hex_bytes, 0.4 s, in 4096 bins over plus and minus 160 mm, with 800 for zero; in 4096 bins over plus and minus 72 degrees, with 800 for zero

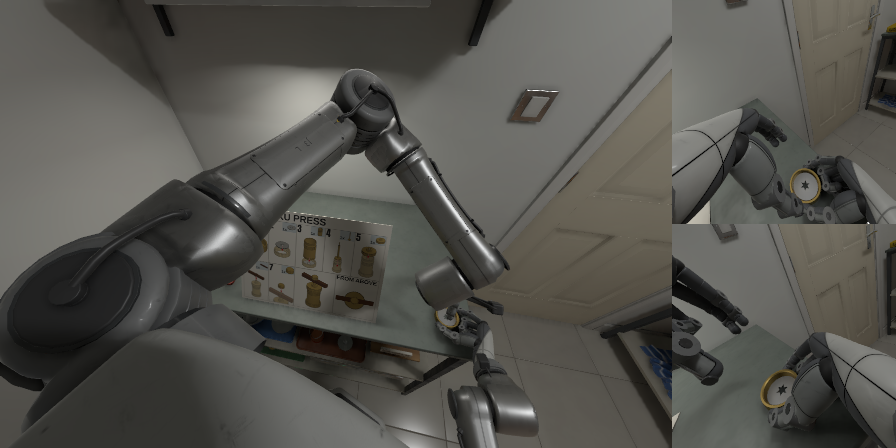R 328 666 246, -46 53 71, 84 1 54, 37, tips 13 14 134, 17 87 136, 7 48 68, -11 46 60. L 311 559 258, 29 95 -14, -45 0 -89, 86, tips 10 1 134, 25 -101 136, 6 -101 135, -11 -43 71. Base. Head 32 47. Camera 682, 0 73 68, 100 0 0

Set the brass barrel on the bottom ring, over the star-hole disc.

8037FE803800800800C8080080080080080080080080080080080080072F8FC32F8C68636584BC8057B28048008118027FF825800800800800800800800800800
